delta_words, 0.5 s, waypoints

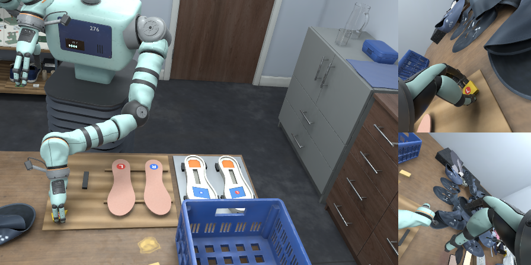R -361 551 936, 0 100 0, -10 0 -100, 81, tips 13 -10 103, 18 89 104, 3 90 105. L -271 937 801, 0 100 0, -38 0 92, 26, tips 13 -19 104, 18 -58 105, 3 -57 105. Base. Camera 961, 9 58 81, 99 -16 0

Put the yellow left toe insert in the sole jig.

R up 1 tipaway 0 L right 50 up 60 away 10 tipaway 0 close 15t500494499i500503499m500503499 B501500500
